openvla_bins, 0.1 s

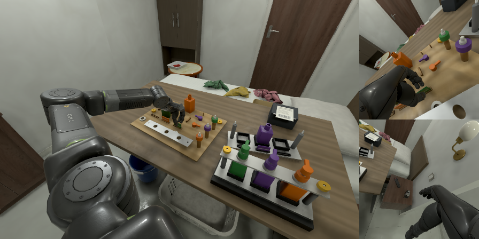R 489 241 1, 3 78 62, 81 -38 45, 96, tips 15 -12 123, 21 106 124, 4 106 125, -13 107 122, -28 104 102. L -6 13 784, 3 79 62, -60 51 -62, 13, tips 15 -32 125, 24 -61 126, 6 -61 125, -10 -40 66, -21 -39 60. Base. Head 54 37. Camera 1396, -3 -78 -62

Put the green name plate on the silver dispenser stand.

128 128 128 128 128 128 255 128 128 128 128 128 128 128 128 128 128 128 128 128 128 128 128 129 129 128 128 128 7 129 124 127 128 130 128 128 130 128 128 128 127 128 128 127 128 128 128 128 128
